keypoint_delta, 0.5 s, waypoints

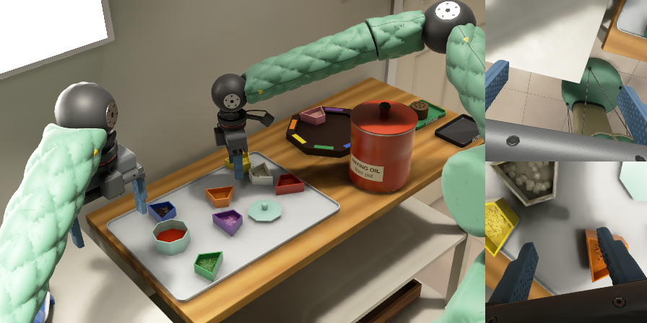R -60 907 1292, 1 100 1, 20 0 -98, 61. L -249 664 800, 0 100 0, 75 0 66, 110. Camera 982, -3 57 82, 100 5 0

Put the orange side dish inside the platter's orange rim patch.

R460508446504500499494499497 L501500500499499500499499500
